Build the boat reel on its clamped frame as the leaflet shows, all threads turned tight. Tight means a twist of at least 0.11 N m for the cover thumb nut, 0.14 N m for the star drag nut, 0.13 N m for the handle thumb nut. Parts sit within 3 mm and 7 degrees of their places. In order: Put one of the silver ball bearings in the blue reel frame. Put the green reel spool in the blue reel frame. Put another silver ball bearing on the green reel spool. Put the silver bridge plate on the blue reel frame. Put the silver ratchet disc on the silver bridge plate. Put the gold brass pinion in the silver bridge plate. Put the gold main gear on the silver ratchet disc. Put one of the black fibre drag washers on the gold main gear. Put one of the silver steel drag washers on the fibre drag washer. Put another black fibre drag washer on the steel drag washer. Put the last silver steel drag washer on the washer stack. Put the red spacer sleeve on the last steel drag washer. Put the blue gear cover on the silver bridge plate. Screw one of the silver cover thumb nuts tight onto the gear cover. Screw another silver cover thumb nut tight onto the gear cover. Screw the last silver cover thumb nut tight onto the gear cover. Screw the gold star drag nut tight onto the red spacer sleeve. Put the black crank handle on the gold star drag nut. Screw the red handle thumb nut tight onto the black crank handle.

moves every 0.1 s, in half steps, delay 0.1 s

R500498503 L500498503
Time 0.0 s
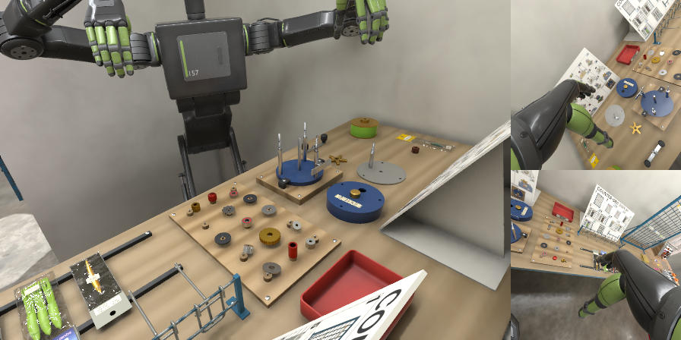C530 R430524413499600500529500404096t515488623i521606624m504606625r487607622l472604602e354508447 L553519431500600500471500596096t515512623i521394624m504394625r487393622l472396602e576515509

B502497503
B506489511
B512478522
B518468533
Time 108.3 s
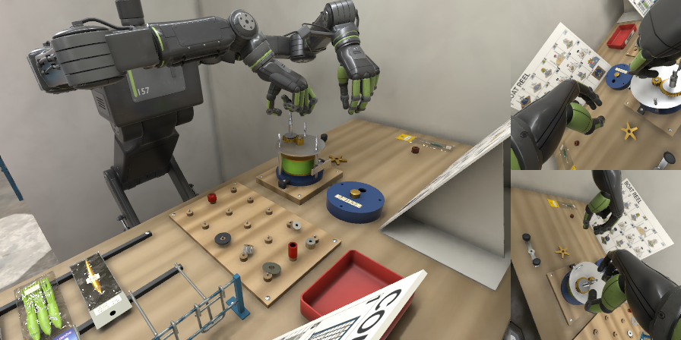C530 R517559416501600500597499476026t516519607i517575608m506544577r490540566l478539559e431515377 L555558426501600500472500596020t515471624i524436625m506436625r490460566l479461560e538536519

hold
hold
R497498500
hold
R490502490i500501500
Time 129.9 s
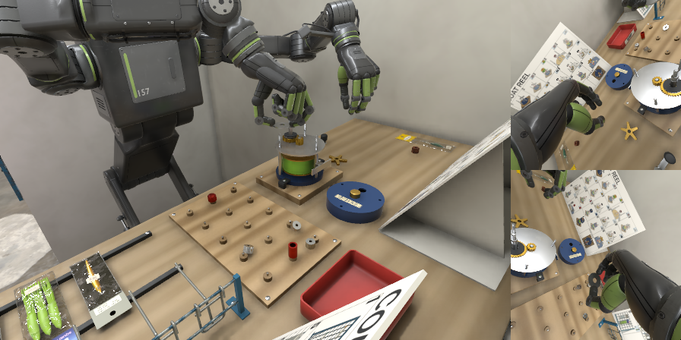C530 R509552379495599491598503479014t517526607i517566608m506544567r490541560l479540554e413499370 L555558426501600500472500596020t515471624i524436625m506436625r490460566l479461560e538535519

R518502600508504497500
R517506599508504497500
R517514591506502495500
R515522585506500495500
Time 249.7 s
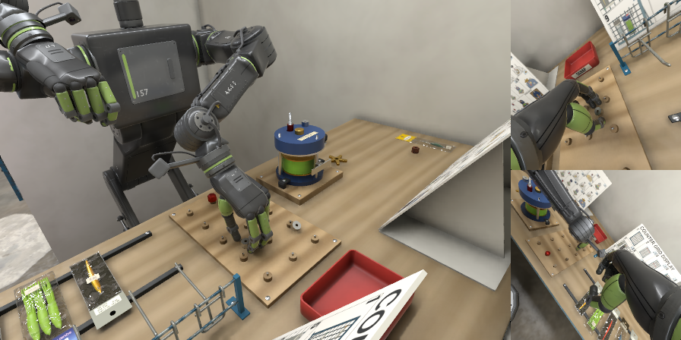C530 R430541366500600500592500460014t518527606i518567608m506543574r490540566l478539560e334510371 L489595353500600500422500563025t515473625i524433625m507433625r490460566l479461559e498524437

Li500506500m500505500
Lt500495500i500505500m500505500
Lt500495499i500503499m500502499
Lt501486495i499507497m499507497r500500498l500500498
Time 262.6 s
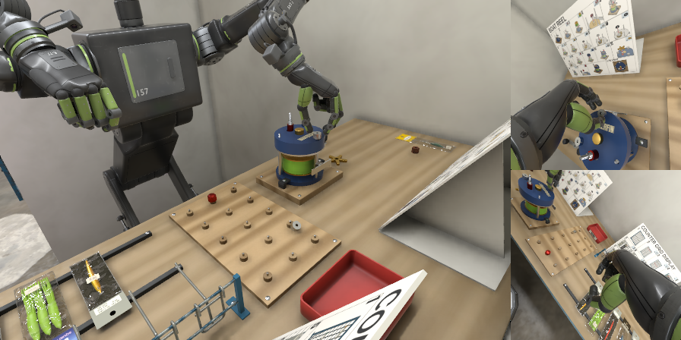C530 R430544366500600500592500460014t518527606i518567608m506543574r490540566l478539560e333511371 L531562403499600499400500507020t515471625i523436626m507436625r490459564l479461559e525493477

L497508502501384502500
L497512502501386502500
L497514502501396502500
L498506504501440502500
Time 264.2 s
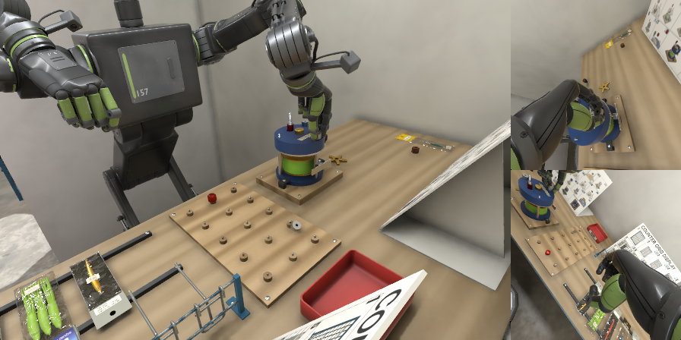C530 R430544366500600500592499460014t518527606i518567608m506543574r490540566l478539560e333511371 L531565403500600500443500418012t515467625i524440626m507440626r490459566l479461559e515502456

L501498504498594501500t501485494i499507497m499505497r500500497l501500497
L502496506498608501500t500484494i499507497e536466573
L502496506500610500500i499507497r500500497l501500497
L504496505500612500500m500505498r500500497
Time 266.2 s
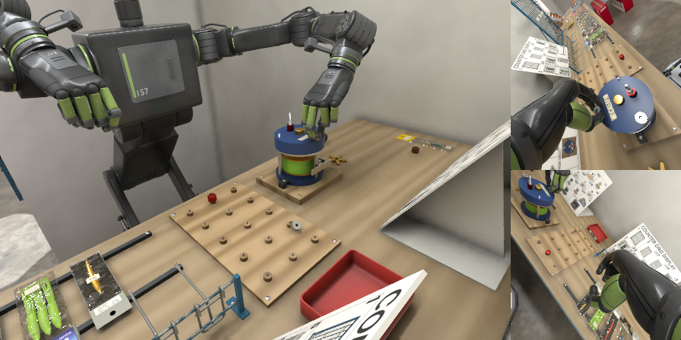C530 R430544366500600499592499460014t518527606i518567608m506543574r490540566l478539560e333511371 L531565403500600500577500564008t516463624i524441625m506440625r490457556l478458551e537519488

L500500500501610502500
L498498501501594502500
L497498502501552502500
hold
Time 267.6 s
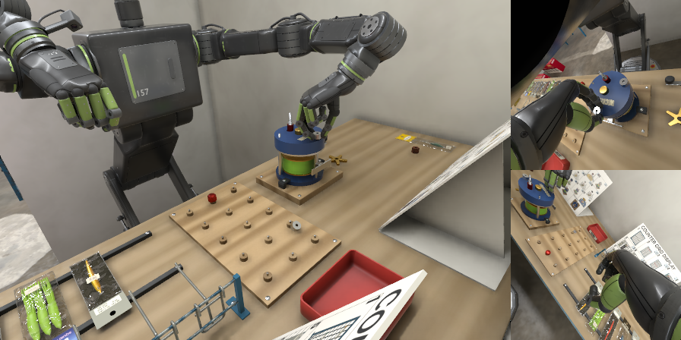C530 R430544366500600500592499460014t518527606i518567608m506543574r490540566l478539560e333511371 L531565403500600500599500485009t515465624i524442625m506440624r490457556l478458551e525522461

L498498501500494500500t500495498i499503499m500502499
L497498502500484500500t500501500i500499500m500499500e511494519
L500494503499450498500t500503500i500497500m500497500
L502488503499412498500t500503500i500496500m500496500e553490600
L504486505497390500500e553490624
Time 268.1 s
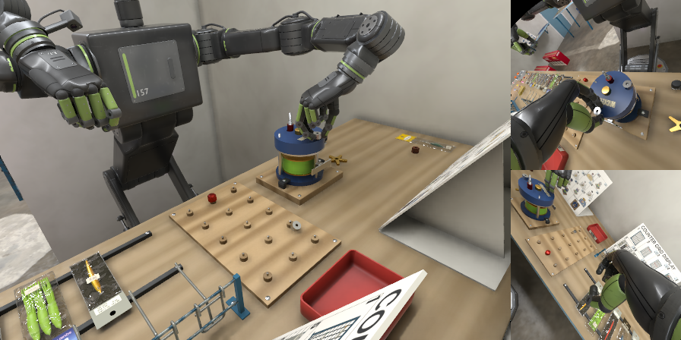C530 R430544366500600500592499460014t518527606i518567608m506543574r490540566l478539560e333511371 L531564403500600500600500503013t514467624i524440625m506439624r490457556l478458551e529521467

L502486506497386500500m500499500e541486624
L501488504497392500500m500501500e524474604
L500494503497400500500m500501500
L500496503497406500500
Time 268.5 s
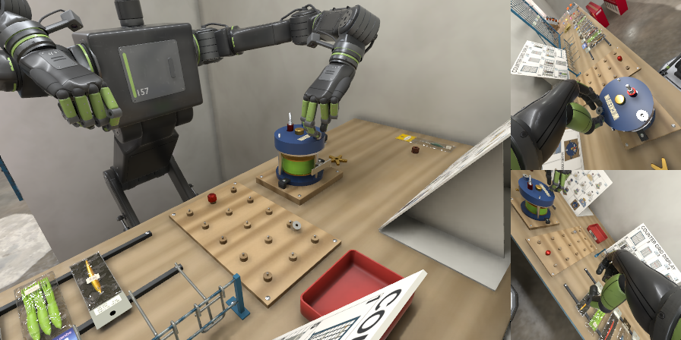C530 R430544366500600500592499460014t518527606i518567608m506543574r490540566l478539560e333511371 L531562403500600501567499575017t514469624i524437625m506437624r490457556l478458551e537517492

L498496501497416500500e495450544
L498496501498422501500i500499500r500500501l500501501
L498496504498424501500r500501502
L498496504497424500500t500501500m500499500r500503503l501502504
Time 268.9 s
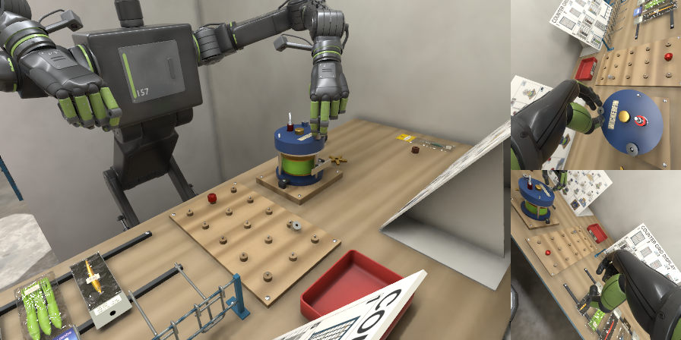C530 R430544366500600500592499460014t518527606i518567608m506543574r490540566l478539560e333511371 L531562403500600500508500600017t514469624i524437625m506437624r490457556l478458551e536507502

L498496501499426498500m500499501r500501505l500501504
L498496501500422500500r500501504e488474469
L497496500500414500500i500499500l500500503
L497496500498406501500r500500502
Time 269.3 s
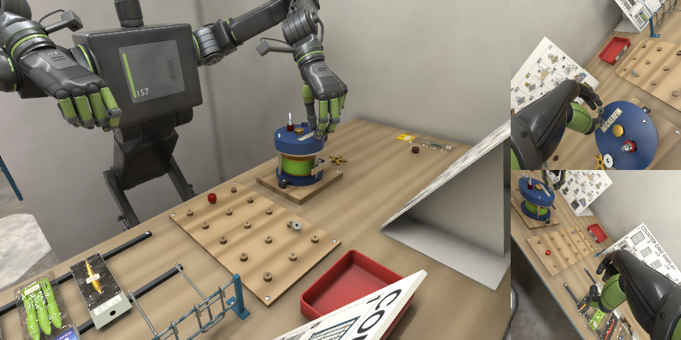C530 R430544366500600500592499460014t518527606i518567608m506543574r490540566l478539560e333511371 L531562404500600500453500588019t514470624i524436625m506436625r490459561l478460555e534499499

L497496500500398500500t501501501r500500502e468468419
L498498501500388500500r500500502l501500501
L497498500500386500500m500499500r500500502l501500501e453482398
L496500501500384500500r500500502
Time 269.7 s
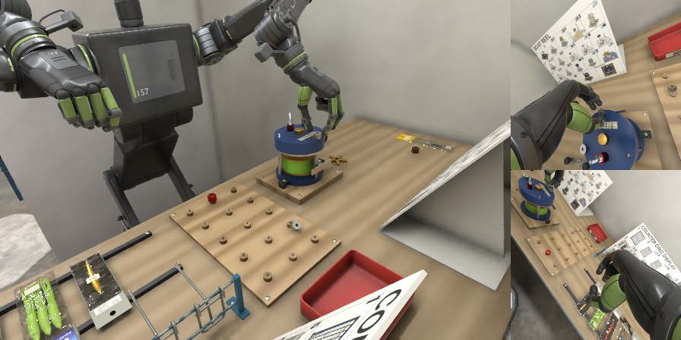C530 R430544366500600500592500460014t518527606i518567608m506543574r490540566l478539560e333511371 L531562404499600499405499532020t515471625i524436625m506436625r490460563l478460557e528494483

L497504502502386499500r500500502l500501501
L497508502503384500500e457530410
L497512502501384502500l500501501e460538421
L497514502501392502500e466546433
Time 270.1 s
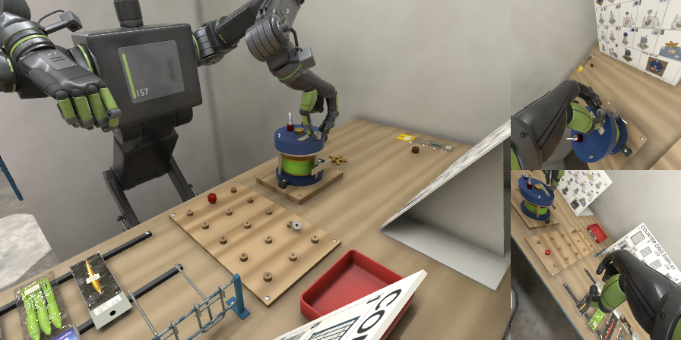C530 R430544366500600500592499460014t518527606i518567608m506543574r490540566l478539560e333511371 L531563403500600499414500449021t515471625i524436625m506435625r490460566l478461559e518496463

L498510504501430502500
L498502504500474500500
hold
hold
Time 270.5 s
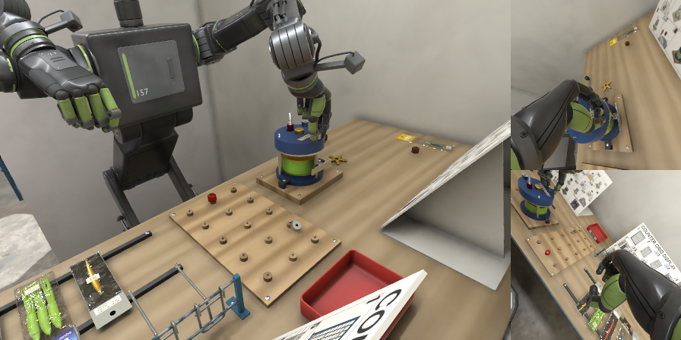C530 R430544366500600500592500460014t518527606i518567608m506543574r490540566l478539560e333511371 L530565403500600500452500412021t515471625i524436625m506435625r490460566l478461559e514502454

L501498502500506500500t500494500i500504501m500505500
L503498500500514500500t500493500
L501498502500524500500i500505500m500505500
L501498504498538501500t500497499i499502499m500501499
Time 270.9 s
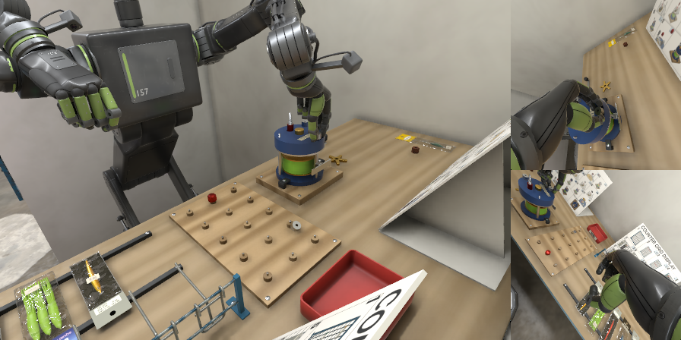C530 R430544366500600500592499460014t518527606i518567608m506543574r490540566l478539560e333511371 L530565403500600500447500415014t515467625i524438626m506439626r490460566l478461559e514502455

L502498503498566501500t501491497i499504498m500503498r500500498l500500499
L502498503500594500500t501485494i499506497m500505497r500500497l501500497e527468554
L502496506500608500500t501484494i499507498m500506498
L504496505500610500500t500484494m500507497r500500497l501499497e538476579
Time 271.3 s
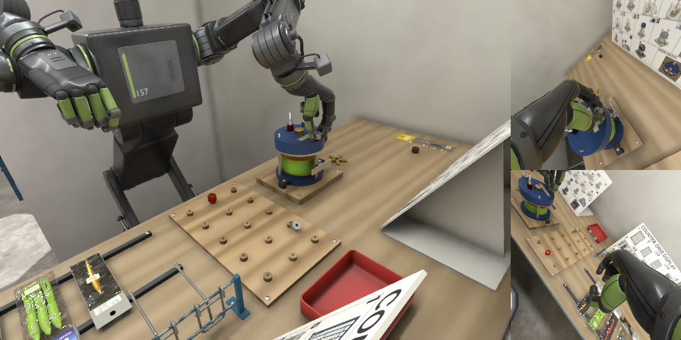C530 R429544366500600500592499460014t518527606i518567608m506543574r490540566l478539560e333511371 L530565403499600500414499449010t516465624i523441625m506440625r490460564l479461558e518497463

L505496504500608500500r500500497
L505496504500610500500l500500498e541500591
L505496504500610500500r500500497l500500498
L505496504498608501500e539526595
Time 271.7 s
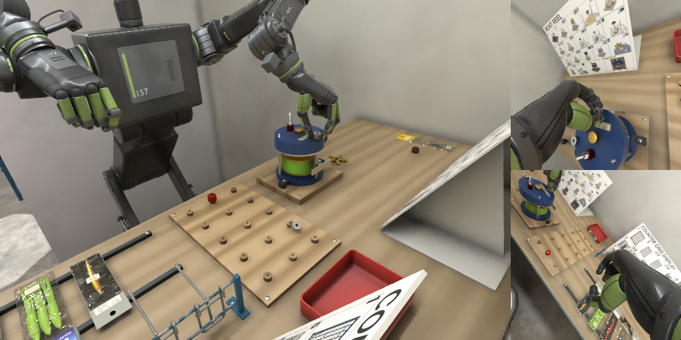C530 R429544366501600500592499460014t518527606i518567608m506543574r490540566l478539560e333511371 L530565403499600501404499529009t516465624i524442625m506441624r490460561l479460555e527494481

L508496504498600501500r500499497l500499498
L507496503497590500500
L507498503497582500500e516530545
L507498503498576501500t499484495m500505498r499499499l500499499
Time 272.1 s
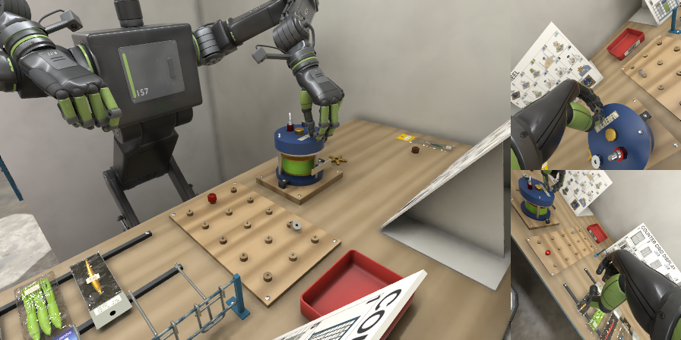C530 R430544366500600500592499460014t518527606i518567608m506543574r490540566l478539560e333511371 L530565403500600500451499587009t516465624i524441625m506441624r490459558l479460553e534501498

L507498503500572500500
L506498501501574502500
L506500501500576503500t498485495r500499499l500499499
L506500501500576503500
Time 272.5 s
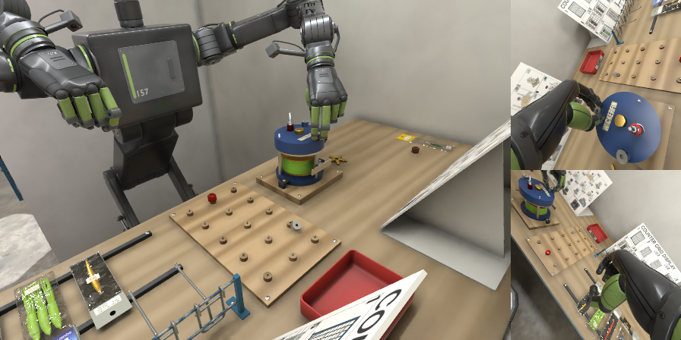C530 R430544366500600500592499460014t518527606i518567608m506543574r490540566l478539560e333511371 L531565403500600500506500600009t516465624i524441625m506441625r490458557l478459552e537508502

L506500501501580502500
L504500499501590502500
L502500499501600502500
L500500500500606503500e477520393
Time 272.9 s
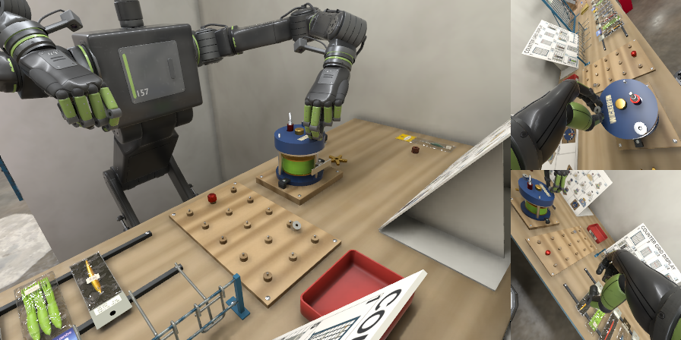C530 R430544366500600499592499460014t518527606i518567608m506543574r490540566l478539560e333511371 L531565403501600500563500578009t516464624i524439626m506441625r490458556l478458551e538518493

L500502500502608503500
L498500501502610503500
L497500502501594502500t498487495i498509497m500507497r500499500
L495500504501552502500
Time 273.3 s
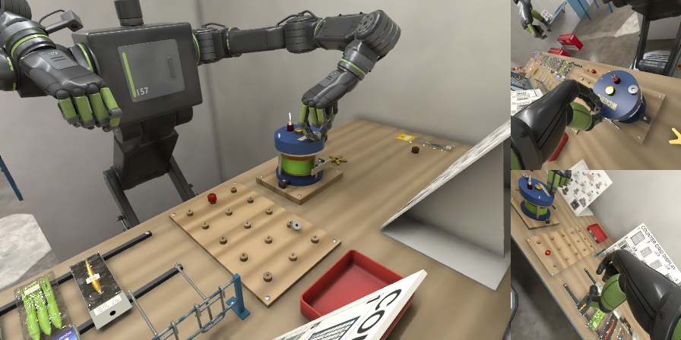C530 R430544366500600500592500460014t518527606i518567608m506543574r490540566l478539560e333511371 L532565403500600499600500508009t516463624i524439626m506440625r490458556l478458551e530521469

hold
L498498504503502500500
Lt499489496i500505498m500504498
Lt500490497i500504499
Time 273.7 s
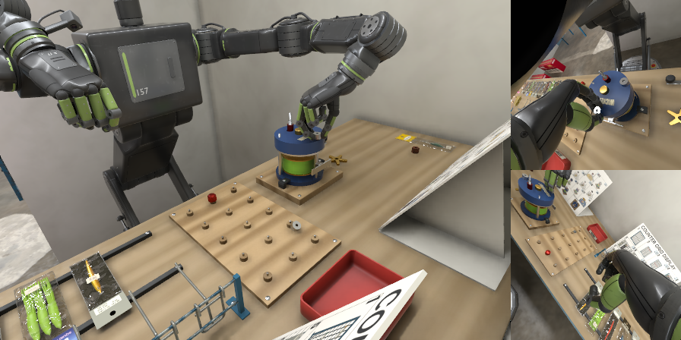C530 R430544366500600500592499460014t518527606i518567608m506543574r490540566l478539560e333511371 L531565403499600499599500485009t514465624i523441625m506441625r490457556l478458551e525522462

L500498503500498500500t500493498i500503499m500503499
L500498503500492500500t500498500i499501500m500501500
L500498503500476500500t500501500i499499500m500499500e514496527
L501494502499438498500t500503500i499496500m500497500
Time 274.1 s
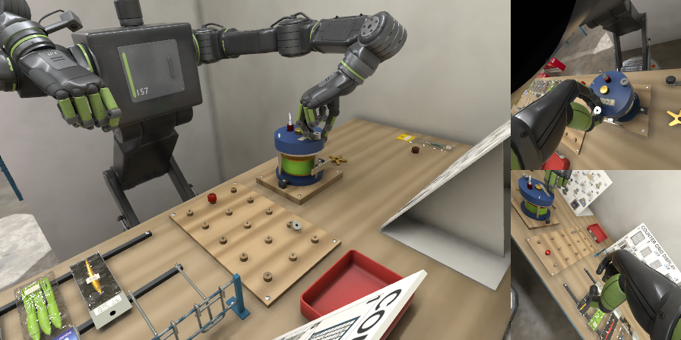C530 R430544366500600500592499460014t518527606i518567608m506543574r490540566l478539560e333511371 L531565403500600500599500488010t514466624i524440625m506440625r490457556l478458551e525522462

L502488503499402498500t500503500i500496500m500496500e556492610
L504484505497388500500e551486624
L502486506497388500500i500499500m500499500e535476616
L501490504497394500500
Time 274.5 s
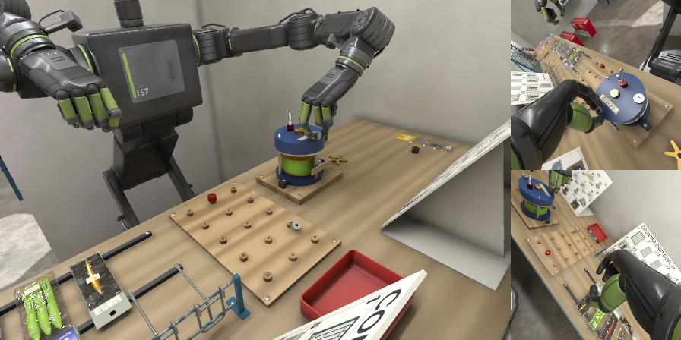C530 R430544366500600500592499460014t518527606i518567608m506543574r490540566l478539560e333511371 L532563403500600501588499548018t514469625i524436625m506437625r490457556l478458551e535519482

L500494503497402500500
L498494501497408500500t500501500i500501500r500501501l500501501e502464560
L498496501497418500500r500500503l501502504e493446537
L498496501497424500500m500499500r500501504l500501503
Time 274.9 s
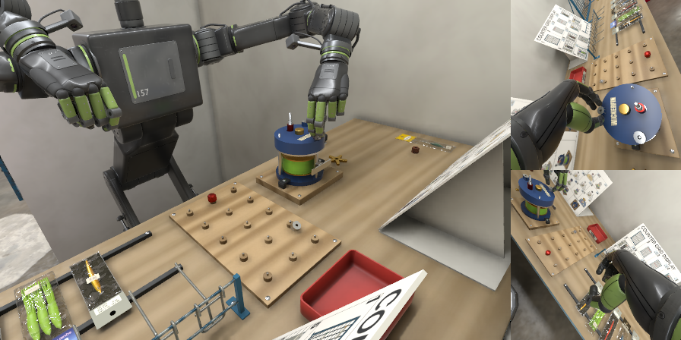C530 R430544366500600500592499460014t518527606i518567608m506543574r490540566l478539560e333511371 L532562403500600501532499595018t514469625i524436625m506437625r490457556l478458551e538513500

L500496503498424501500t501501500i500499500r500501503l501502505
L497496502498426501500i500499500r500503504l500500503
L498498501500426500500r500502504l500500503
L498496501500420500500r500502503l500500502e486472468
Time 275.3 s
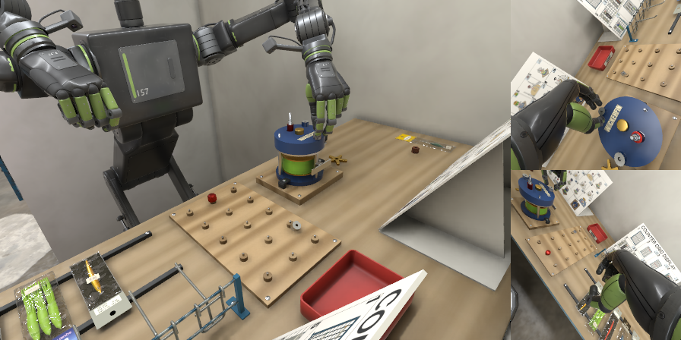C530 R430544366500600500592500460014t518527606i518567608m506543574r490540566l478539560e333511371 L531562403499600500476500597020t515471625i524436625m506436625r490459561l478460556e535502502

L497496500499410498500r500500502
L497498500499404498500r500500502
L497498500500396500500l500500501e465468414
L498496501500388500500r500499501
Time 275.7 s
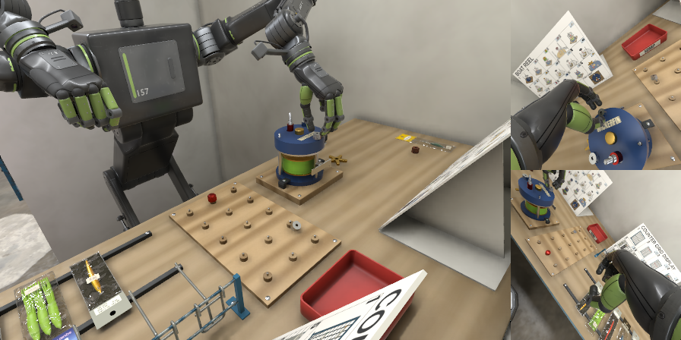C530 R430544366500600500592499460014t518527606i518567608m506543574r490540566l478539560e333511371 L531562403500600500422500563020t515471625i524436625m506436625r490461565l478460558e531496491

L498496501500386500500r500499501e452486399
L497500502500384500500l501501501
L497506502501386502500
L497510502501384502500e458534412
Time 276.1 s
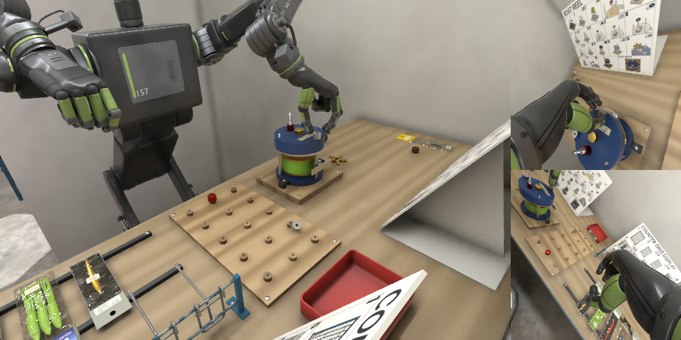C530 R429544366500600500592500460014t518527606i518567608m506543574r490540566l478539560e333511371 L531562403500600499401500484020t515471625i524436625m506436625r490460566l478460559e521492471

L497514502501386502500e461544419
L497512502501400502500e470546438
L497506502500442500500
L498500504500482500500
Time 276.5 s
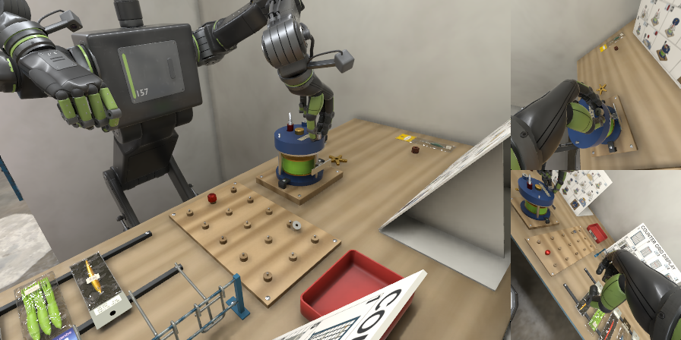C530 R430544366500600500592499460014t518527606i518567608m506543574r490540566l478539560e333511371 L531565403499600500445499417020t515471625i524436625m506436625r490460566l479461560e514501455

hold
hold
hold
hold
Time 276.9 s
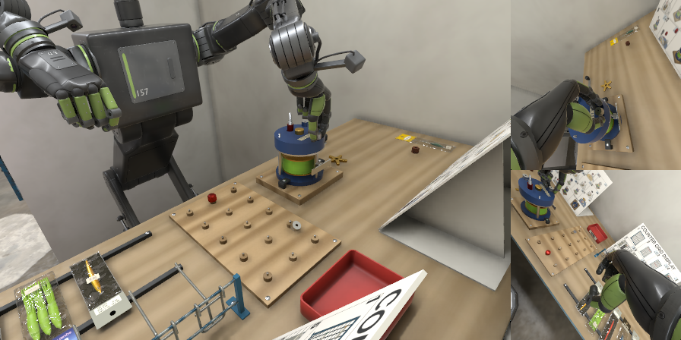C530 R430544366500600499592499460014t518527606i518567608m506543574r490540566l478539560e333511371 L530565403500600500452500412020t515471625i524436625m506436625r490460566l479461560e513502454

L501500502
L502498503
L502498503
hold
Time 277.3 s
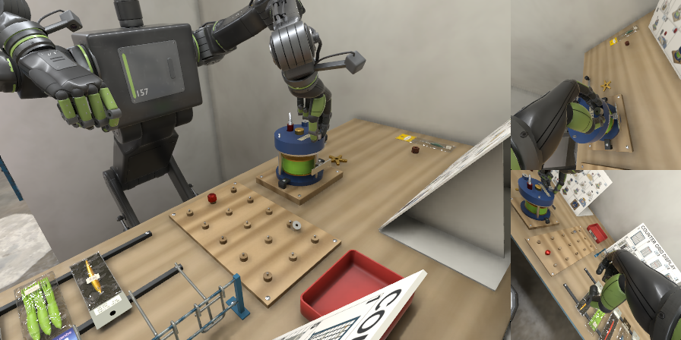C530 R430544366500600500592499460014t518527606i518567608m506543574r490540566l478539560e333511371 L531565403499600500451500413020t515471625i524436625m506436625r490460566l479461560e513502454

hold
L498498504500506500500t500497500i500502500m500502500
L498498504500512500500t500494500i500505500m500504500
L498496504500524500500i500505500m500504500
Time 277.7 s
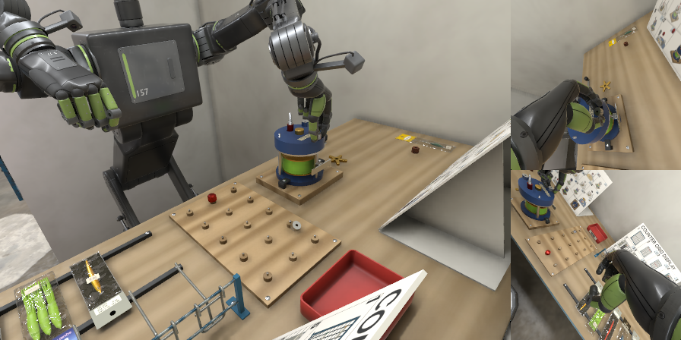C530 R430544366500600500592499460014t518527606i518567608m506543574r490540566l478539560e333511371 L531565403500600500449500414018t515469625i524437625m506437625r490460566l479461560e514502454

L500498503500538500500t500496500i500505500m500504500
L501498504500566500500t500496499i500501500m500501500
L501498504498594501500t500490497i499503499m500502499r500500498l500500498e527464557
L501498504498608501500t500485494i499505497m500505497r500500497
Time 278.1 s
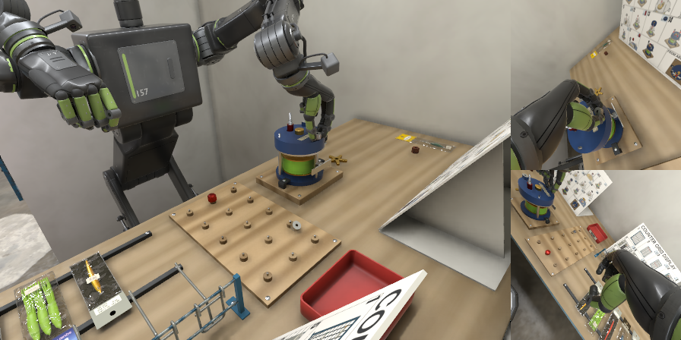C530 R429544366500600500592499460014t518527606i518567608m506543574r490540566l478539560e333511371 L530565403500600500420500440012t516466625i524440626m506440625r490460566l479461560e516498459

L504496505500610500500t500484494i499507497m499506497l501500497
L505496504500608500500t500483494i499508497m499507497r500500497e542488585
L505496504499610498500r500500497l501499497
L506496505499610498500r500500497
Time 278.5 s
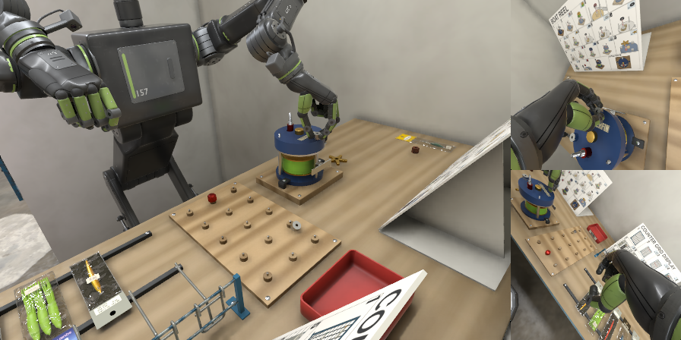C530 R429544366501600500592499460014t518527606i518567608m506543574r490540566l478539560e333511371 L530565403499600500402499519008t516465624i524442624m506441624r490460563l479461557e524493476

L506496505500608500500i498505498m500505498r500500497l500500498e538526593
L508496504498598501500t499483494i498506498r500500497l500500498e528526579
L508496504498590501500e523530565
L507498503500584500500t498484494r500499498l500499498e519534546
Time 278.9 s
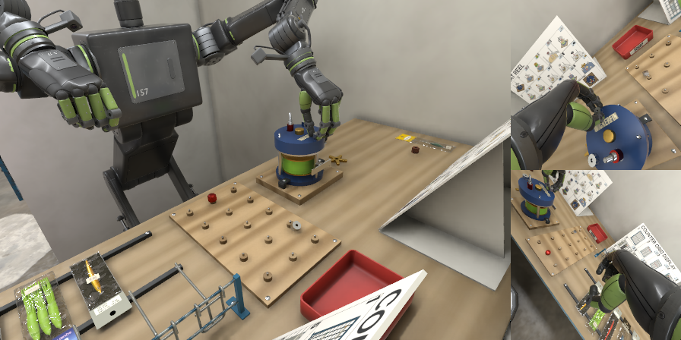C530 R429544366500600500592499460014t518527606i518567608m506543574r490540566l478539560e333511371 L530565403499600500444499583008t517464624i523441625m505441624r491460559l479460553e532498495

L508498501498576501500
L508498501498572501500
L508498501498570501500t497485495r499499499l500499499
L508500501500572503500
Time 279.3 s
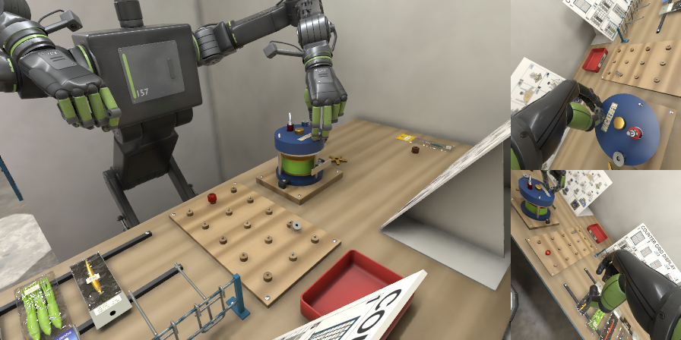C530 R429544366500600500592499460014t518527606i518567608m506543574r490540566l478539560e333511371 L530565403500600500498500600008t517464624i523441625m505441624r491459558l479459552e536505502

L507500500501574502500
L507500500501580502500t496485495r500499499
L507500500500590503500
L504500499500598503500
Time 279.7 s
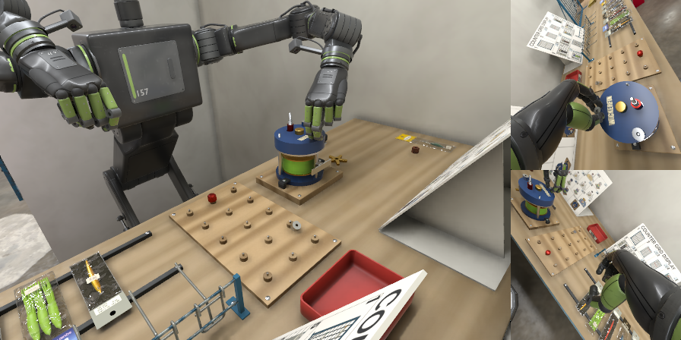C530 R429544366500600499592499460014t518527606i518567608m506543574r490540566l478539560e333511371 L531565403500600500554500584008t517464624i524440625m505441624r490458556l478459551e538516497

L503500498501604502500e475520397
L502500499501610502500
L499500498501612502500
L497500500501598502500t496487495i499509497m501508497r500499499
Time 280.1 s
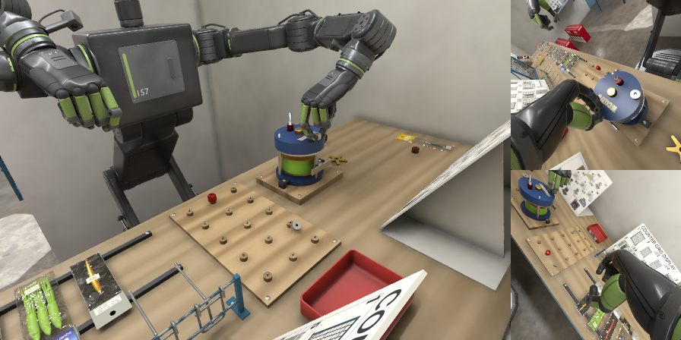C530 R430544366500600499592499460014t518527606i518567608m506543574r490540566l478539560e333511371 L532565403500600499598500520008t516463624i524440625m505440625r490458556l478459551e533521477

L497500500502554503500
L497498502501518502500
hold
hold
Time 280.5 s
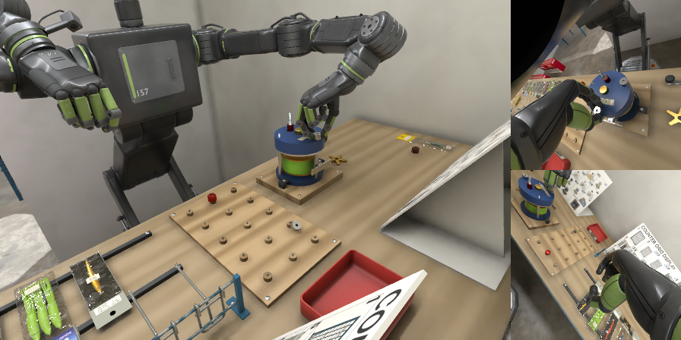C530 R430544366500600500592499460014t518527606i518567608m506543574r490540566l478539560e333511371 L531565403500600499599500485008t514464624i524442625m507440625r490457556l478459551e525522462

Li498506498
Lt499487495i498505498m499507497
L498500501500494500500t499494498i499502499m500503499e502494499
L498500501500486500500t500501500i501500500m500499500
